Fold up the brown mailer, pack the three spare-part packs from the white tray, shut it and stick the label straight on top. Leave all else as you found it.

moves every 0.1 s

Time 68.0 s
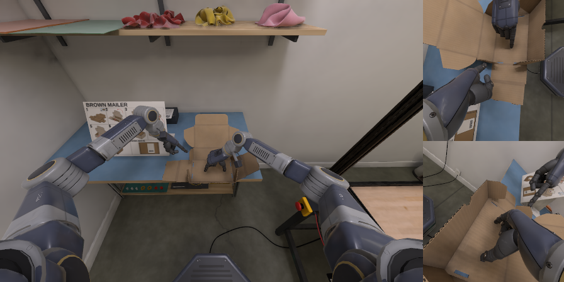C545 R505655352500600501400500500057t515498625i515597626m506544573r490541565l479540559e583597299 L448635357473591468427459446000t526416587i526357598m506460563r490462559l479462555e401583296 E500545

Ri500497500m500500497r500500497l500500498 L506493497497484491500
Rm500500497l500500498 L506494498498485490500
Rt500499500i500498501 L507495499498486489500
Ri500499501 L508496499498487488500
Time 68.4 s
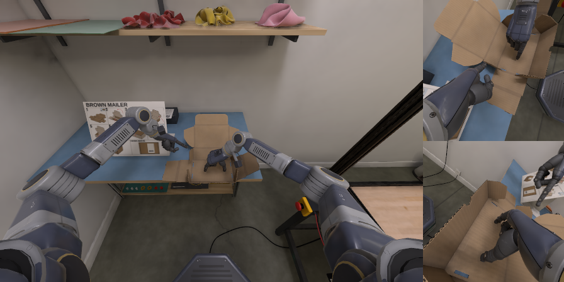C545 R505655352500600501400500500058t515498625i515598626m506544569r490541562l479540556e583597299 L452632356497591460437467429000t526416587i527356597m506460563r490462559l479462555e399587292 E500545

Rm500500501r500500501 L509498500498488487500e496511489
Ri500499500l500500501 L509499500498488486500
Rt500504501i500495501 L509499500499488486500
Rt500510501i501489501m500500498r500500498l500501499 L508499500499489487500
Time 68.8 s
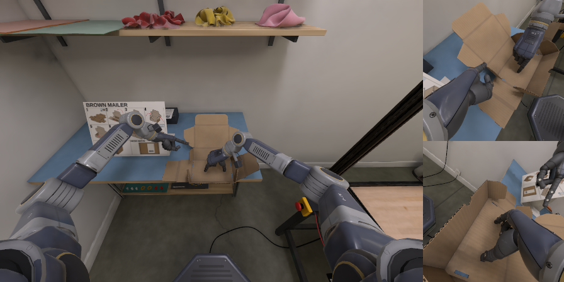C545 R505655352500600501400500500057t515498625i515597626m506544570r490541563l478539557e583598299 L456631355524588459446477419000t526416587i527356597m506460563r490462559l479462555e397593287 E500545

Rt500512501i501487502m500500497l501501498 L508499500499489487500
Rt500511501i501488502m500500497r500500497l501501498 L510499500499488486500
Rt500508501i500490502m500500497r500500497l501501498 L510499500498488486500
Rt500505501i500493501m500500497l500500498 L509500500498489486500
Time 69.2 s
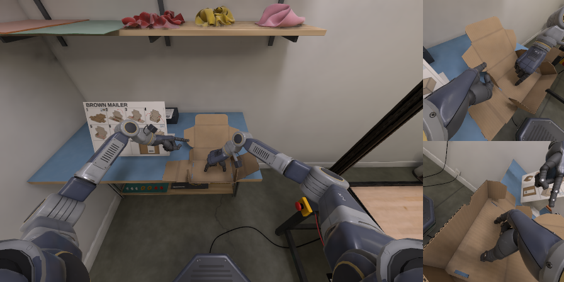C545 R505655352500600501400500500057t515498625i515597626m506544567r490541560l479541554e583598299 L461630356548580464457485411000t526416587i527356597m506460563r490462559l479462555e398602280 E500545

Rt500504501i500495501r499501498l500500498 L509500500499489486500
Rt500503501m500501499 L510501499499488486500e504519481
Rt500503500i500496501 L510500499499488486500
Rt500505500i500494501r500501500 L509500499498489486500
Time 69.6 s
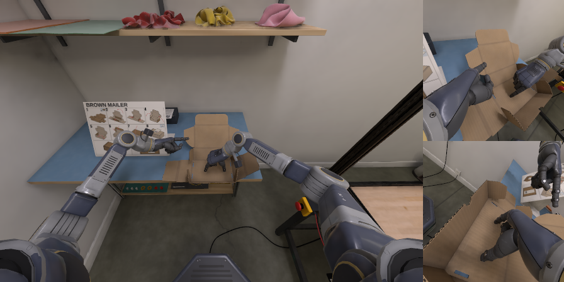C545 R505655352500600501400500500057t515498626i515597626m506545565r490542558l478541553e583598299 L466630356570567473471492405000t526416587i527356597m506460563r490462559l479462555e400610272 E500545

Rt500509500i501490501r500501499 L510500499498489486500
Rt500508501i501491501m500500499l500501499 L510501499499488487500
Rt500505501i500493501 L510501499499488487500i500498497
Rt500503501i500495501 L510500498499489486500
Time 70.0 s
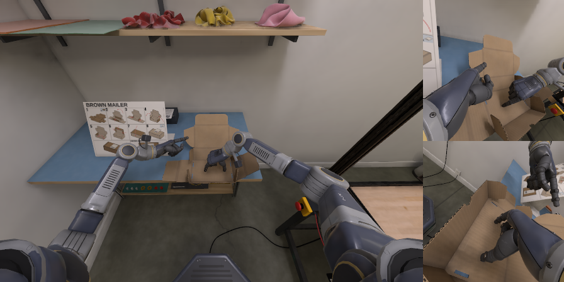C545 R505655352500600501400500500058t515498625i515597626m506545564r490542557l478542552e583598299 L470629356585550485487494401000t526416587i527356597m506460563r490462559l479462555e406620263 E500545

Rt500502501i500497501m500499501r500500501l501499501 L511500499499489486500
Rt500501500i500498501m500499503r500499502l501499502 L511501499498488486500
Rt500499500i500499500m500499504r500499503l501499503 L511501499498488486500
Rt500501500i500497500m500500504r500499503 L511501498499489486500e525515479
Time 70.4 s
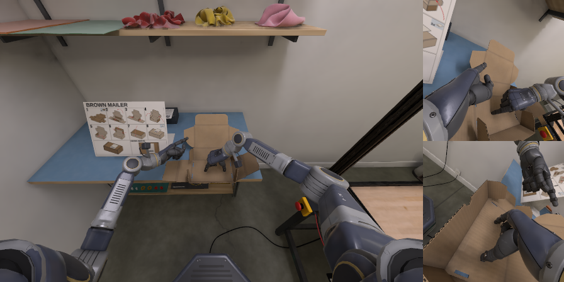C545 R505655352500600501400500500057t515498625i515597626m506544566r490541559l479541554e583598299 L475628356595530501503492400000t526416587i527357598m506460563r490462559l479462555e416628253 E500545

Rt500506501i501493501m500500501r500500501l500500501 L511501498499489487500
Rt500505500m500501498r500501498l500500498 L509500499499491490500
Rt500503500i500495501 L505500500499495495500
Rt500501500i500497501m500500499r500500499l500500499
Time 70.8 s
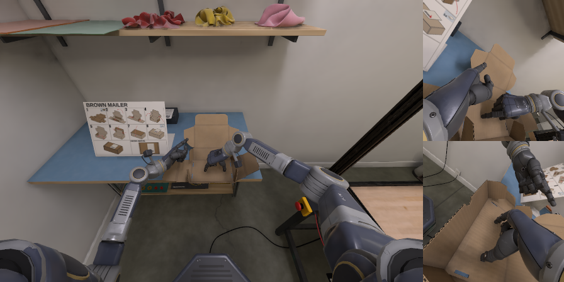C545 R505655352500600501400500500058t515498625i515597626m506545566r490542559l478541553e583598299 L478628356598516513514490402000t526416587i527357598m506460563r490462559l479462555e425632247 E500545

Rt500500501i500498500m500499501r500500501l500500501
Rt500499500i500499500m500499502r500499502l501500502
Rm500500503r500499503l501499502 Lt500501502i499499498
Rl501499502 Lt497513517i496507508m500500502
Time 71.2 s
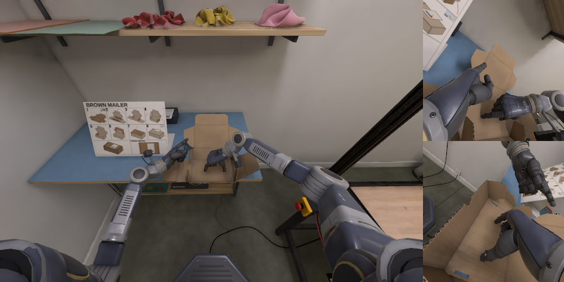C545 R505655352500600500400500500057t515498625i515597626m506544568r490541560l479540555e583598299 L478628356598516513514490402000t526416587i527357598m506460563r490462559l479462555e425632247 E500545

Rm500500502r500500502 Lt493543535i492521518m500499505r500500502l500500501
Rl500500501 Lt491573536i491532522m500497509r500499505l500500502
Lt492576520i493528517m501498507
Lt495558501m501498505l500499503
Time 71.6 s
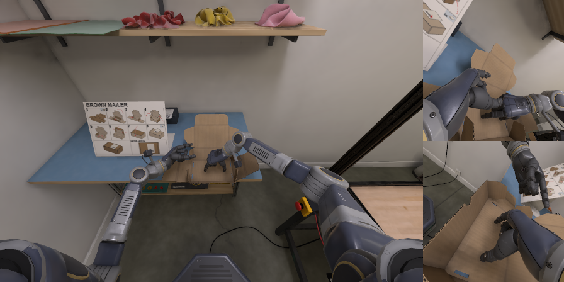C545 R505655352500600501400500500057t515498625i515597626m506544570r490541562l479539556e583598299 L478628356598516513514490402044t517482628i517389622m506458572r490462563l479462556e425632247 E500545

Lm500499503l500499503
Lr500499501
Lr500499502
hold
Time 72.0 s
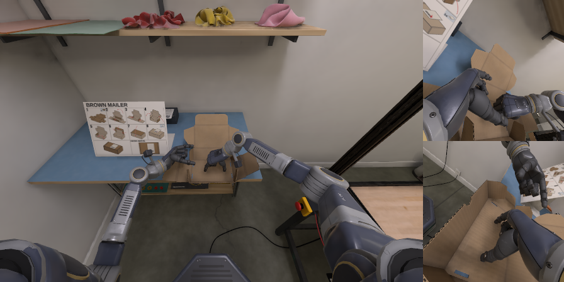C545 R505655352500600501400500500057t515498625i515597626m506544570r490541562l479540556e583598299 L478628356598516513514490402071t515512623i516394623m506457574r490460565l478461559e425632247 E500545

Rm500500501
Rt500498500i501500500r500500501l500500501
Rm500500501
Rm500500501
Rm500500501r500499501
Ri500501500m500500501
Rl501500501
Rm500500501
Rt500497499
hold
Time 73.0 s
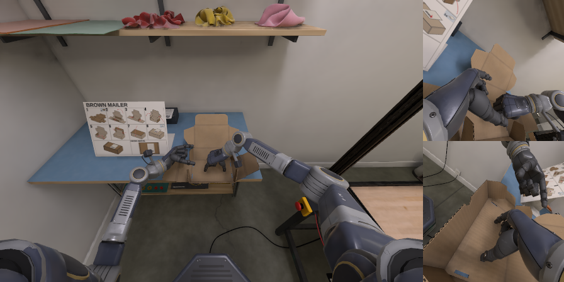C545 R505655352500600501400500500057t515498625i515597626m506544573r490540564l479539558e583598299 L478628356598516513514490402072t515512623i516394623m506457574r490460566l478461559e425632247 E500545

Rr500500501
hold
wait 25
L500499501498500500500t500494502i500506502
L500499502496500499500t500483502i500517502
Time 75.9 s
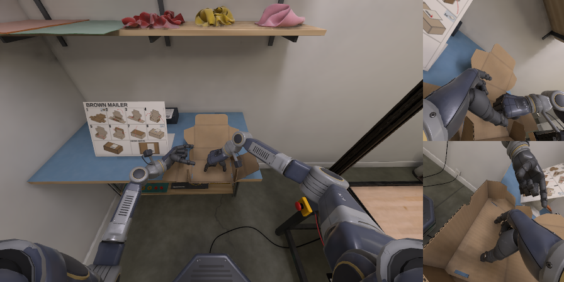C545 R505655352500600501400500500057t515498625i515598626m506544573r490540565l479539558e583598299 L478628356598516512514488402070t515511623i516395624m506457574r490460566l478461559e425632247 E500545

L500499502496500499500t500483501i500517501
L500499502496500499500i500512500
L500499502495500499500t500492500
L499500504495500500500t500497500i500502500
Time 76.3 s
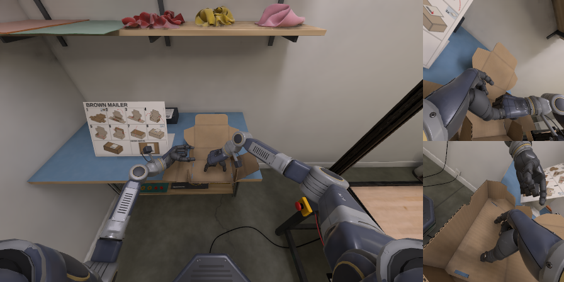C545 R505655352500600501400500500057t515498625i515597626m506544573r490540565l479539558e583598299 L478627357598515511514482403044t515494624i516413625m506457574r490460566l478461559e423631249 E500545

L498505516495499500500t500490500i500510500m500500499r500499499l501500499
L498510528494498499500t500498500i500503500m500499500r500499500l501500500
L497513533493498499500t500491500i500509500m500500499
L497515531493498499500t500502500i500497500m500500501r500500501l500500501
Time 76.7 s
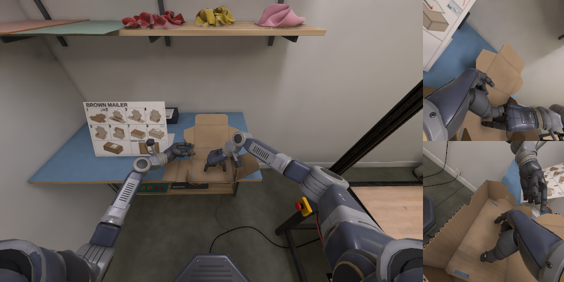C545 R505655352500600501400500500057t515498625i515597626m506544573r490540565l479539558e583598299 L477631367598515512515473405034t515487625i516419625m506456574r490459565l479461559e417627259 E500545

L498518518494498499500t500503500
L501519505495499499500e500498505
L508513497498501500500e501500501
L514506493500504500500e502501500
